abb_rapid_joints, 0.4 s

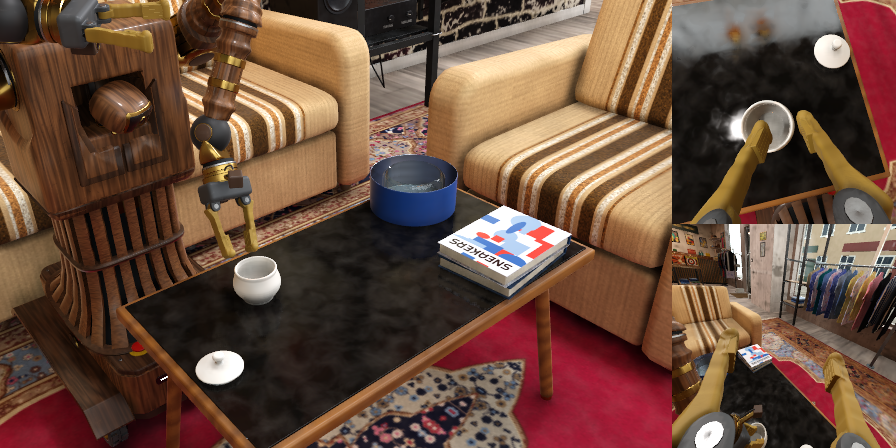R joints 146 48 61 126 28 17 109, 455 -38 948, 64 76 -7, 75 -65 -14, 100. L joints 129 1 31 118 51 31 142, 468 53 540, 51 -13 -85, 1 -99 16, 32. Torso joints 19. Camera 1381 -459 1189, -67 54 -51, 64 77 -2
T_ROB_R: MoveAbsJ [146.4,47.7,60.6,126.0,27.8,16.7,109.1], vmax, fine, tool0;
T_ROB_R: g_MoveTo 100.0;
T_ROB_L: MoveAbsJ [128.5,0.8,31.5,117.7,51.2,30.9,141.5], vmax, fine, tool0;
T_ROB_L: g_MoveTo 32.0;
Set_torso [18.5];

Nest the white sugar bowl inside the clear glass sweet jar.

T_ROB_R: MoveAbsJ [146.4,47.8,60.7,126.0,27.7,16.7,109.1], vmax, fine, tool0;
T_ROB_L: MoveAbsJ [126.6,0.7,32.2,116.3,49.9,31.0,141.8], vmax, fine, tool0;
